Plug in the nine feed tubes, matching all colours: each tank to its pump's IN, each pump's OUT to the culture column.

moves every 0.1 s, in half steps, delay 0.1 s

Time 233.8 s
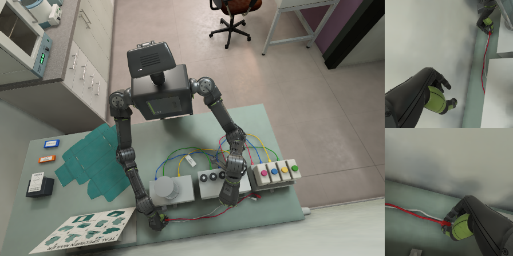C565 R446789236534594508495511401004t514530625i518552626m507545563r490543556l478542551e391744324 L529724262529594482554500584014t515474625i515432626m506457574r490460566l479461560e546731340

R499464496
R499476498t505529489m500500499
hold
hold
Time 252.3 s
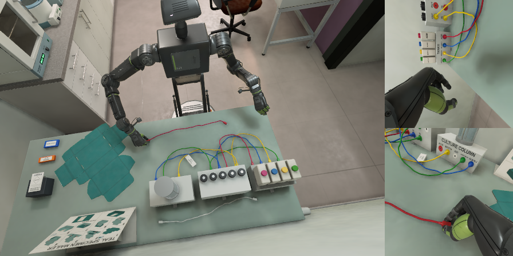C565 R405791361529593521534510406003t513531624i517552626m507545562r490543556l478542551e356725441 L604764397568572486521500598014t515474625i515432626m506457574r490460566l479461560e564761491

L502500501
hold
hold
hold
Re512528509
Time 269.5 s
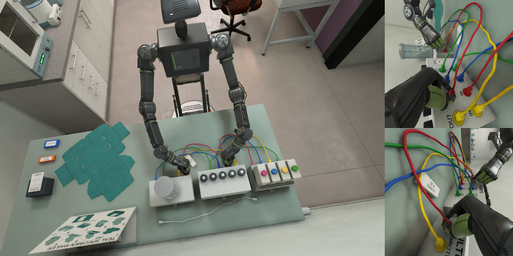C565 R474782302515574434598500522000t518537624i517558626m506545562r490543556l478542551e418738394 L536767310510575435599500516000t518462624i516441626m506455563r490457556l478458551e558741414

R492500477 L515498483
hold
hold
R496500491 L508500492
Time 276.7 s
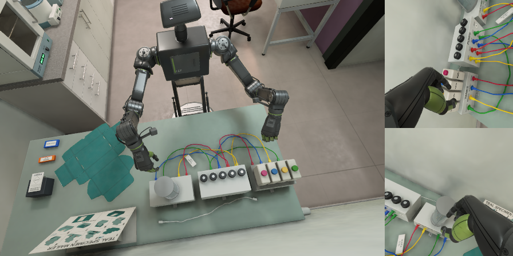C565 R449703299525597508513505401014t515527624i515567626m507543574r490540566l479539559e411704374 L585724336529594482554499584014t515473624i516433625m507456574r490460566l479461560e581729415

R496500499 B542485500
B546484500
B549483501
B550483501
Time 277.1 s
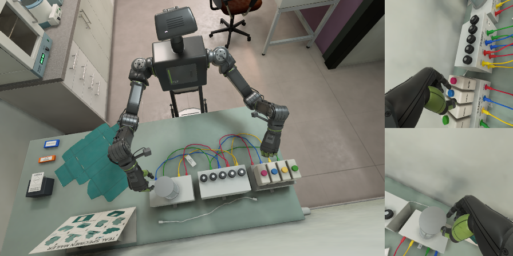C565 R444704279525596508513505401014t515527624i515567626m507543574r490540566l479539559e407704355 L581724316529594482554499584014t515473624i516433625m507456574r490460566l479461560e577729396

B550482500
B549483500
B547484501
B544485501
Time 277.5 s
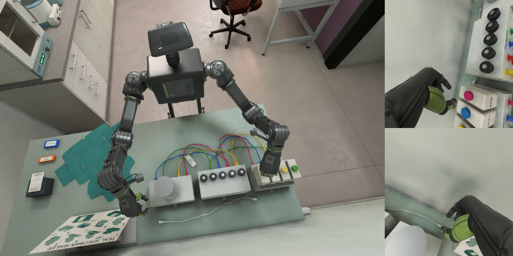C565 R439704253525596508513505401014t515527624i515567626m507543574r490540566l479539559e402704332 L576725290529594482554499584014t515473624i516433625m507456574r490460566l479461560e572729374

L501498504 B539486500
B533488500
B526491500
B519493501
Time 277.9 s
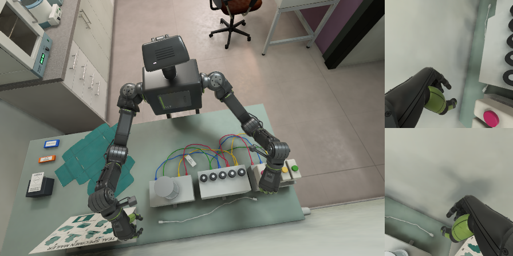C565 R436704237525596508513505401014t515527624i515567626m507543574r490540566l479539559e398704314 L572725275529594482554499584014t515473624i516433625m507456574r490460566l479461560e568729356

B511496500
hold
hold
hold
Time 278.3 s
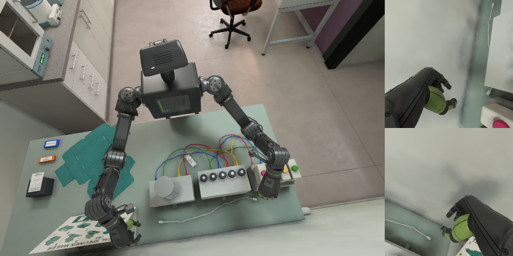C565 R435704232525596508513505401014t515527624i515567626m507543574r490540566l479539559e397704308 L571725269529594482554499584014t515473624i516433625m507456574r490460566l479461560e567730350

hold
hold
hold
hold
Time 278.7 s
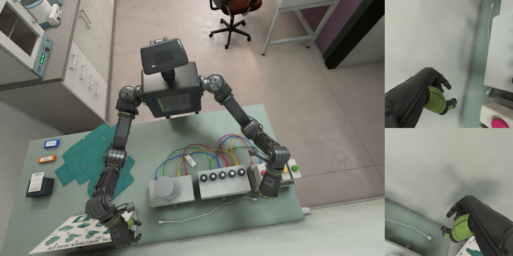C565 R435704232525596508513505401014t515527624i515567626m507543574r490540566l479539559e398704308 L572725269529594482554499584014t515473624i516433625m507456574r490460566l479461560e567729350

hold
hold
hold
R499528504
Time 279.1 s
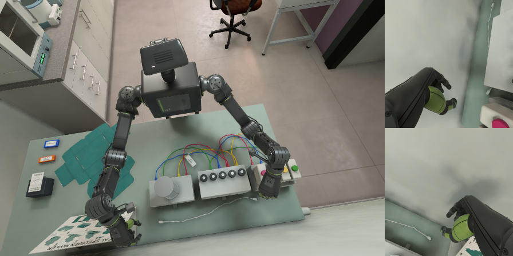C565 R435704232525596508513505401014t515527624i515567626m507543574r490540566l479539559e397704308 L571725270529594482554499584014t515473624i516433625m507456574r490460566l479461560e567729350

R499562504
R499586504502502501500
R498596506
R500604508
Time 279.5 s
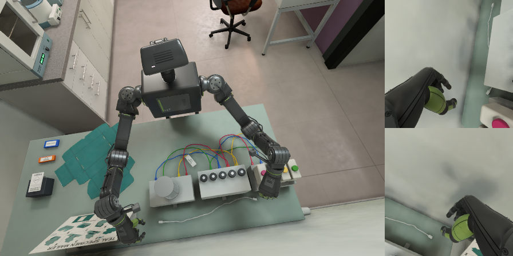C565 R435716233525596509512506401014t515527624i515567626m507543574r490540566l479539559e396713310 L572725269529594482554499584014t515473624i516433625m507456574r490460566l479461560e567729350

R500604506500502500500
R500604506502502501500
R500606506502502501500
R500606506
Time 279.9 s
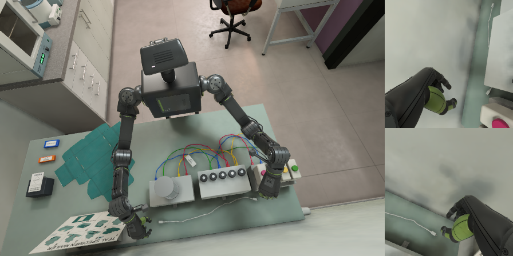C565 R436743234525596509511507401014t515527624i515567626m507543574r490540566l479539559e394727316 L571725269529594482554499584014t515473624i516433625m507456574r490460566l479461560e567729350

R500606506502502499500
R500604506
R498602506500502500500
R495594505
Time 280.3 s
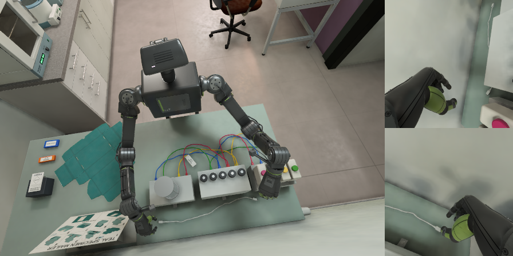C565 R436767234525596511510508401014t515527624i515567626m507543574r490540566l479539559e395737323 L571725269529594482554499584014t515473624i516433625m507456574r490460566l479461560e567729350

R486582505500502500500
R474558505
R465536505
R474516503
